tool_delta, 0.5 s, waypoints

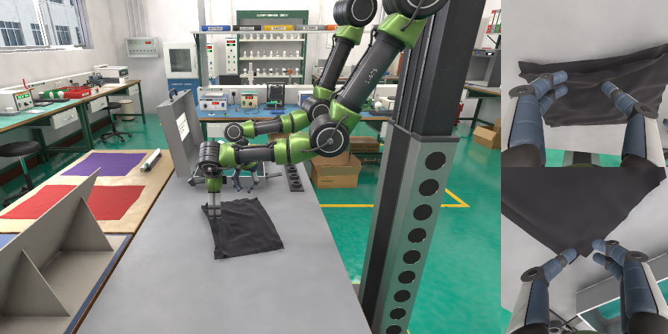R -28 561 1112, -11 99 -1, -92 -10 38, 23, tips 0 -21 145, 12 20 146, -12 20 147. L -124 544 911, 0 100 -1, -7 1 100, 51, tips 0 35 146, 12 -33 147, -12 -33 147. Base. Camera 634, 0 39 92, 100 1 0

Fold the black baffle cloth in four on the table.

R500499499499500499501t500500500i500500501m500501500 L501520502498500474501t500501500i500500500m500501500 B500500500
